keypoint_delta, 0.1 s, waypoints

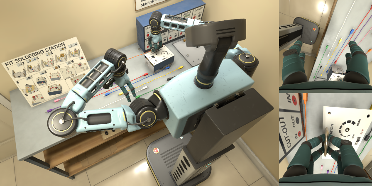R 58 859 901, 1 100 1, 56 0 -83, 0, tips 19 -2 130, 19 6 131, -19 4 130, -19 -4 130. L -124 747 506, 0 100 0, -72 0 69, 112, tips 19 66 131, 19 -66 131, -19 -66 131, -19 66 131. Base. Camera 963, -4 84 54, 100 5 0

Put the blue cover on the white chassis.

R500509500500501500500501499t500514492i500475485m500479487r500520488 L500500500 B500500500
